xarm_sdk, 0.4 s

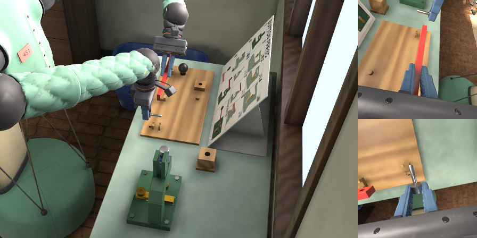R 606 -159 97, 0 1 -100, -1 -100 -1, 19. L 627 35 109, 0 -74 -67, -100 0 0, 12. Base. Camera 870 -1139 1122, -11 69 -72, 98 19 3
right.set_servo_cartesian([605.6, -159.3, 96.9, -179.2, -0.1, -0.4])
right.set_gripper_position(144)
left.set_servo_cartesian([627.1, 35.2, 109.1, -180.0, -47.9, -90.2])
left.set_gripper_position(92)
base.move(0.0, 0.0, 0.0)

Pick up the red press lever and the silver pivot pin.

right.set_servo_cartesian([612.8, -253.2, 148.5, -176.2, 0.4, -0.4])
right.set_gripper_position(3)
left.set_servo_cartesian([650.9, -61.6, 162.8, -180.0, -48.0, -90.3])
left.set_gripper_position(1)
base.move(0.0, 0.1, 0.1)
